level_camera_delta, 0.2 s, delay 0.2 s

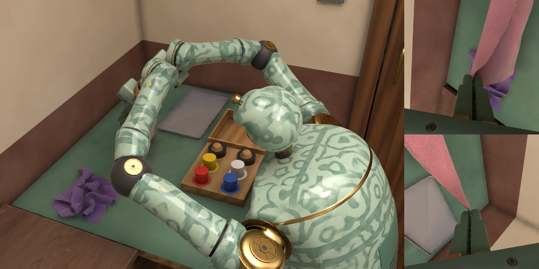R -151 712 1265, -38 70 61, -71 -64 30, 2. L -239 715 1049, -57 78 25, 72 63 -31, 2. Base. Camera 955, -2 59 80, 100 3 0

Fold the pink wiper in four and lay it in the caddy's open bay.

R550517481479490486498 L549517478491500481498
